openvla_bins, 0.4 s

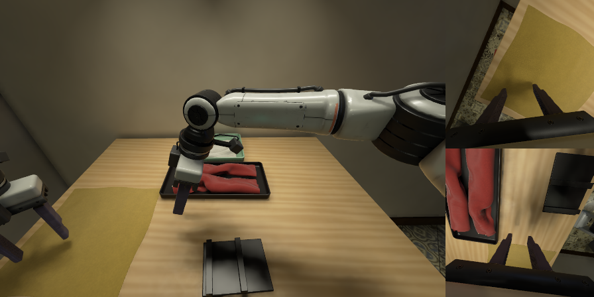R -109 135 442, -30 79 53, 2 56 -83, 42. L -423 221 399, 1 83 56, 79 -35 51, 71. Base. Head 0 34. Camera 453, 0 -82 -57

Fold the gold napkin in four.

101 136 126 128 128 128 84 113 120 138 128 88 101 122 128 128 128 128 128
